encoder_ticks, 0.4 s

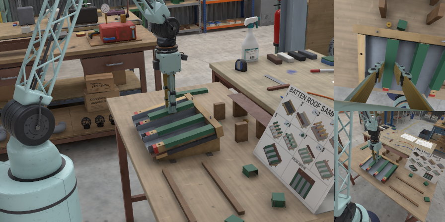R joints 22 25 121 0 34 24, 599 -232 125, 0 0 -100, -72 -69 0, 36. Torso joints 34. Base. Camera -902 -1069 816, 80 46 -38, 47 -88 -6
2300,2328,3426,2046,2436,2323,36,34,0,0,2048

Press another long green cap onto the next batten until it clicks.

2302,2346,3429,2047,2414,2320,27,34,0,0,2048
